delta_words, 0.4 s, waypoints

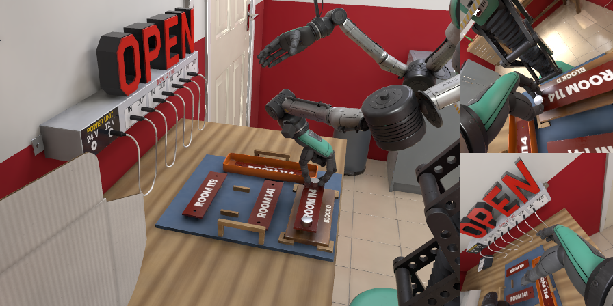R 143 316 1268, -51 39 -77, -71 31 63, 96, tips 15 -12 123, 21 106 124, 4 106 125, -13 107 122, -28 104 102. L 235 570 981, -1 100 0, -99 -1 11, 19, tips 14 -30 124, 24 -63 125, 6 -64 125, -10 -42 56, -22 -42 51. Base. Camera 633, 1 45 89, 100 -2 0

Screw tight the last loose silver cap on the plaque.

R near 1 L near 1 ccw 20 open 5t500502500i500497500m500496500r500501500l500500500 B500500500
